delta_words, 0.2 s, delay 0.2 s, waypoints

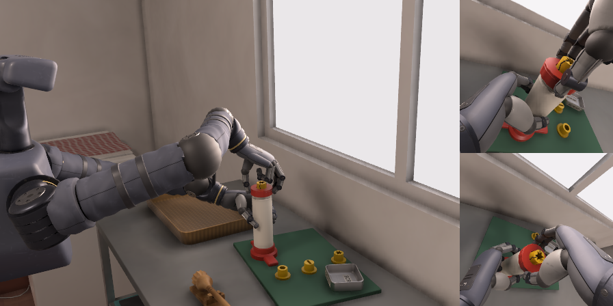R 61 514 1334, 0 100 0, 100 0 1, 53, tips 16 11 124, 24 79 125, 6 79 125, -9 40 61, -21 40 55. L 64 610 1334, 50 50 -71, -82 0 -58, 44, tips 16 -14 124, 24 -72 125, 8 -75 125, -10 -43 56, -22 -42 51. Base. Camera 725, -1 29 96, 100 5 0

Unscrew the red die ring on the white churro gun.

R left 1 away 1 ccw 46 tipleft 1 close 14t500520497i499489498m500489497r500501496l500501497 L down 3 away 1 tipaway 0 close 15t504454483i497522493m499522493r500500500l500500500 B500500500
